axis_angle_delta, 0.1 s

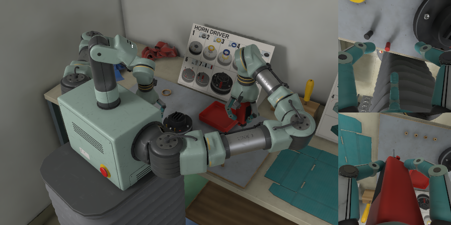R 449 -171 1053, -1 0 -100, 17 99 0, 41, tips 0 -28 144, 26 13 145, -25 13 145. L 325 205 908, -1 0 -100, 83 -56 -1, 80, tips 0 49 147, 41 -24 147, -41 -24 147. Base. Camera -456 -784 1986, 51 57 -64, 71 -70 -5

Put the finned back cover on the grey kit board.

right position: 0.0 0.0 0.1; rotation: 0.99 0.11 0.01 0.1; gripper: 2.6; thumb: 0.0 2.4 -1.1; index: -3.3 -1.8 -2.1; middle: 3.4 -1.7 -2.1
left position: 4.3 -3.3 1.9; rotation: 0.00 -0.05 -1.00 8.0; gripper: 8.4; thumb: 0.0 0.2 0.0; index: 0.2 -0.1 0.0; middle: -0.2 -0.1 0.0
base: 0.0 0.0 0.0
